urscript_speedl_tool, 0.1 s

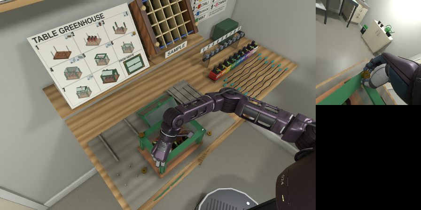R 34 753 286, 0 100 0, -46 0 -89, 19, tips 12 22 105, 21 53 106, 5 54 106, -8 34 55, -18 33 50. Base. Camera 926, 1 80 60, 100 -2 0

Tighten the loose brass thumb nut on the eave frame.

speedl(in_tool([0.000, 0.000, 0.000, 0.00, 0.01, 1.88]), a=5)
rq_move(250)
set_thumb([0.018, 0.120, -0.048])
set_index([-0.008, -0.056, -0.018])
set_middle([-0.010, -0.052, -0.023])
set_ring([0.000, 0.000, -0.020])
set_little([0.000, 0.000, -0.010])
set_base([0.000, 0.000, 0.00])
